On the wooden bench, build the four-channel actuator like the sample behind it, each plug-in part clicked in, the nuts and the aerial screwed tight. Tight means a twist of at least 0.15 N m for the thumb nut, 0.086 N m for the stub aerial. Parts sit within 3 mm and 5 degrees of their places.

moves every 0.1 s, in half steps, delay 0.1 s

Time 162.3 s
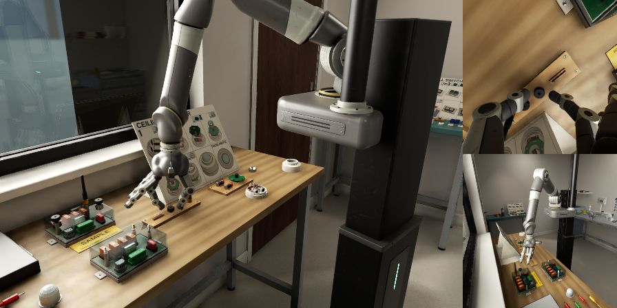C519 R458625500495600499401495486033t500470675i530624657m500526677r470623659e496464491

R500504500t500503501i500502498m500499502r500502498
Ri500502498
Rt500502501m500499502
Rt500503501m500496501
Rt500504500m500495500
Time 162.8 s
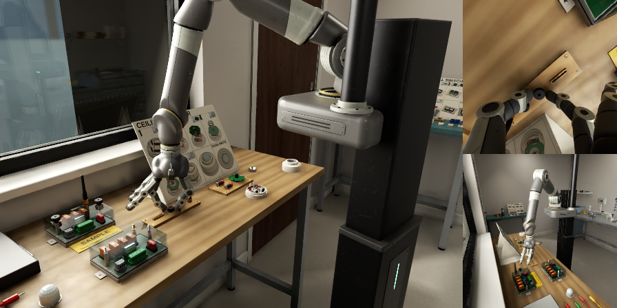C519 R458626500495600499401495486023t500475675i530621660m500521678r470622660e495465491

Rt500505500m500494500
R500504500t500505498i500502498m500491496r500502498
Rt500511496i500499501m500481492r500498502
Rt500517493i500495504m500474487r500494505
Ri500492506r500492506
Rt500517493i500491506m500474488r500491507
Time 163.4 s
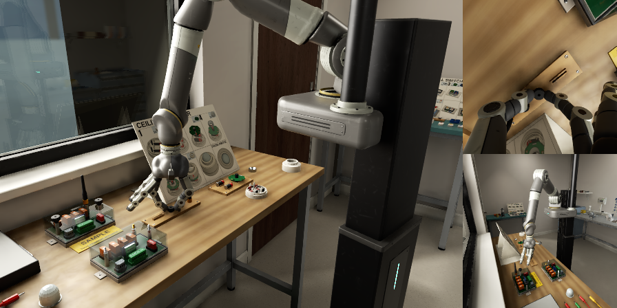C519 R458626500495600499401495486017t500477675i530618663m500517678r470618663e495465491

R500500500i500492506r500493505
R500494500t500516494i500492505r500493505
R501484498i500492505r500496503
R499466487501500503500i500496502r500496502
R497454469503498507500i500495503r500499501
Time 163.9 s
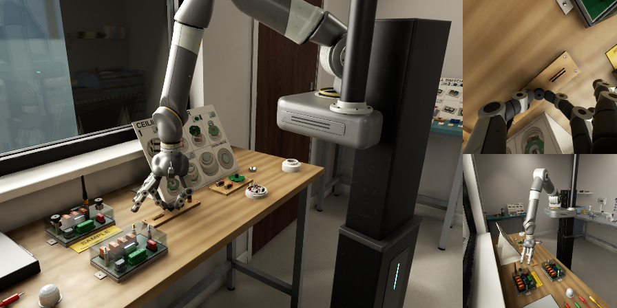C519 R458624500495600499401495486016t500478675i530605672m500517678r470608670e496464491

R494454441503494517500i500495503
R491458412501490524500r500497502
R487462400499488519500r500499501
R485466396498488506500
R484472398498488492500
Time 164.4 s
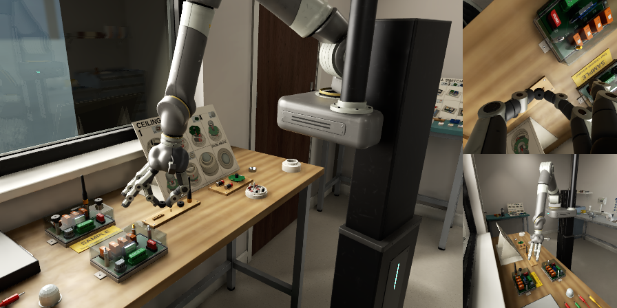C519 R455613482480598499404481480016t500478675i530600675m500517678r470606672e503453482

R484474402502488479500
R484482412502492479500r500501499e512516414
R487494422501494484500e502524439
R491506453501496491500e497524464
R495512482r500497501
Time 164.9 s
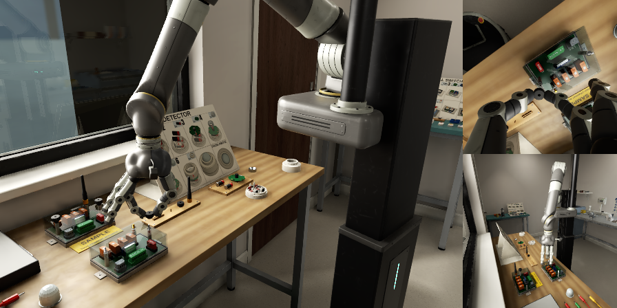C519 R451608457494600498405494471016t500478675i530600675m500517678r470607671e508454459

R501510498
R502504501r500495503
Rr500494503
hold
hold
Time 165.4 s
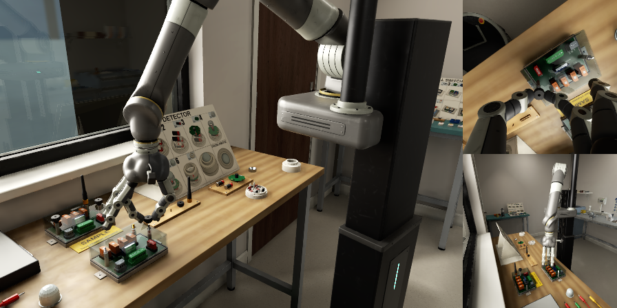C519 R451610454495600499405495470016t500478675i530600675m500517678r470601674e507457458

R501504503503500499500r500497501
R501508503506500502500r500497501
R500512500
R502512501
R502512501
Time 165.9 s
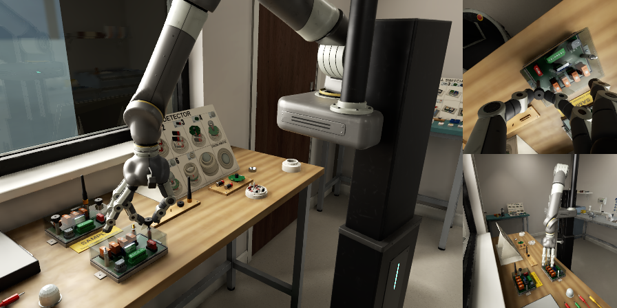C519 R451612455494600501405495470016t500478675i530600675m500517678r470596676e507458455

R500512500
R500510500
R500506500
hold
hold
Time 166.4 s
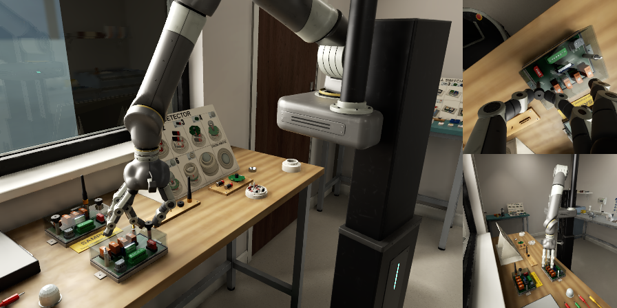C519 R451614455494600501405495470016t500478675i530600675m500517678r470595676e506460455

hold
R502502501500538500500t500518493m500472487r500499500
R500502500500578500500
R500502500500590500500
R500502500500592500500
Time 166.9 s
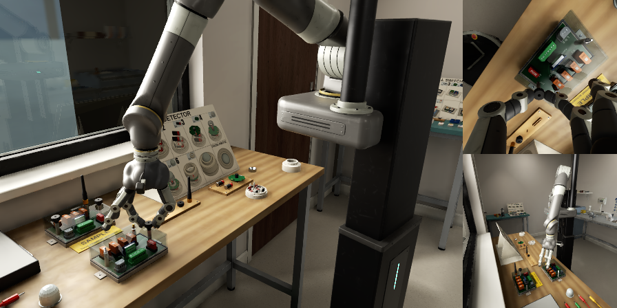C519 R451614455495600503400495507016t500478675i530600675m500517678r470594676e507461450

R500502500500592500500
R500500500500592500500
R498502499502592501500e518534445
R498502499502592501500
R499502502500592500500
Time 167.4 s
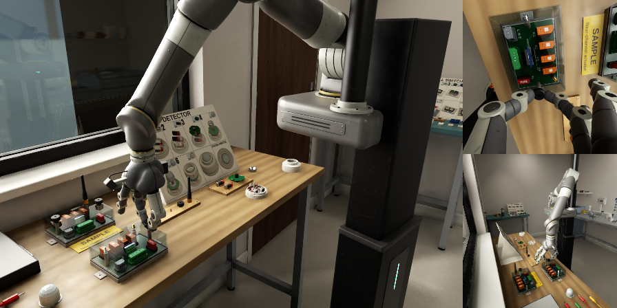C519 R451614455499600506441495581016t500478675i530600675m500517678r470594676e512468437

R499502502500592500500
R497500501500590500500e513536463
R499502502500590500500
R499502502500592500500
R498502503502592501500
